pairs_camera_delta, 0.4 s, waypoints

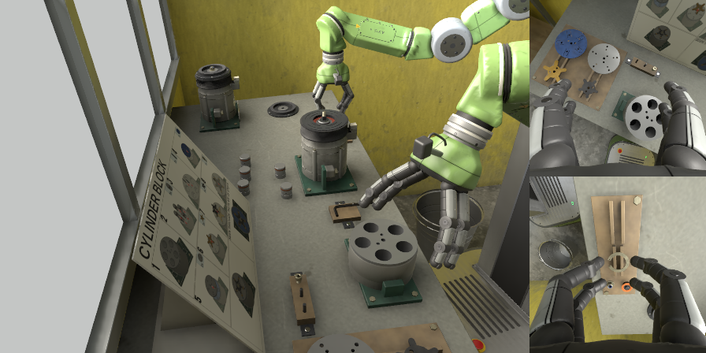R 207 -209 1278, 8 82 57, -99 11 -3, 36, tips 19 -26 147, 18 26 147, -18 26 146, -18 -26 146. L 213 78 629, -42 86 30, -48 -49 72, 126, tips 18 74 147, 18 -74 147, -18 -74 147, -18 74 147. Base. Camera 637, -8 -82 -57

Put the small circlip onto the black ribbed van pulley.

R: position x=+1 y=+29 z=+20 rotation rx=+0.0 ry=+0.1 rz=-0.1 grip=+1 thumb thumb_x=+0 thumb_y=+0 thumb_z=+1 index index_x=+0 index_y=+0 index_z=+0 middle middle_x=+0 middle_y=+0 middle_z=+1 ring ring_x=+0 ring_y=+0 ring_z=+1 | L: position x=+0 y=+0 z=+0 | base forward=+0 left=+0 turn_left=+0.0
